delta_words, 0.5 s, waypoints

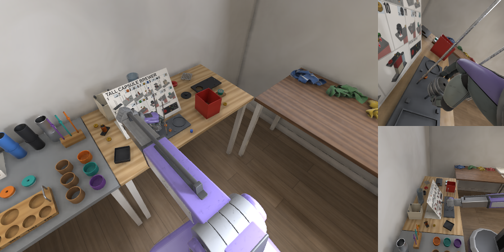R -188 800 710, 19 97 11, 85 -22 48, 40, tips 15 16 122, 24 71 123, 6 72 122, -8 29 64, -17 31 56. Base. Camera 894, 0 75 66, 100 0 0

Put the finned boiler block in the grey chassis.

R down 9 close 15t502518495i499489498m501495499r500500499l501500501 B500500500
